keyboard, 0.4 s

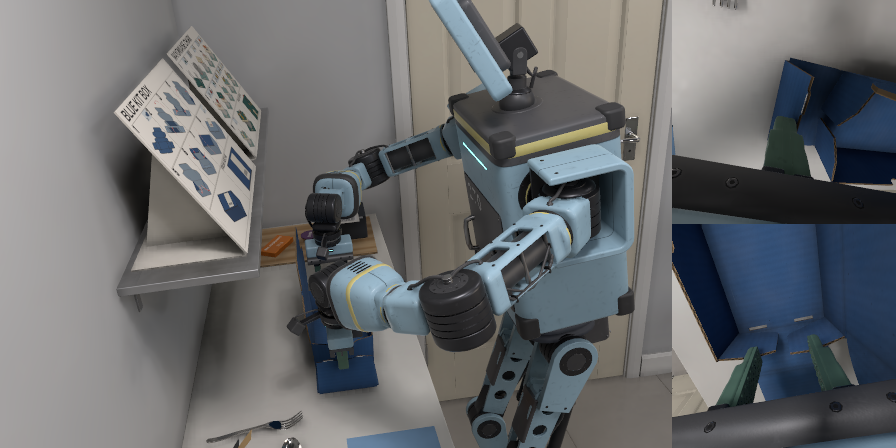R -97 807 1349, -2 100 0, -99 -2 -10, 50. L -75 812 1044, -1 99 15, -7 -15 99, 0. Base. Camera 1759, -5 43 90, 99 11 0

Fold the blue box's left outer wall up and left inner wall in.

L> d1 f41 s15 i1
